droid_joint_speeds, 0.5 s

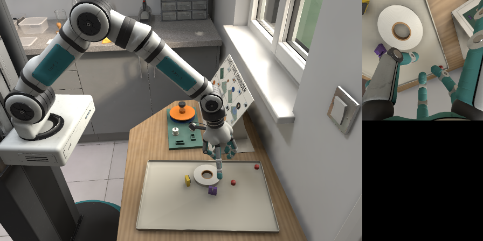R joints -4 39 96 1 33 -8, 680 45 105, 21 2 -98, 96 20 21, 36, tips 0 -26 147, 112 -37 129, 15 21 146, -15 21 147, -109 -35 133. Torso joints 651. Base. Camera 590 -693 820, -6 79 -60, 100 6 -2

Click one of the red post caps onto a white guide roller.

[0.15, 0.53, -0.80, 0.00, 0.65, -0.17, 0.77, 0.000, 0.000, 0.000, 0.000, 0.000, 0.000, 0.000, 0.000, 0.000, 0.000, 0.000, 0.000, 0.000, 0.000, 0.000, 0.000, 0.000, 0.000, 0.000]
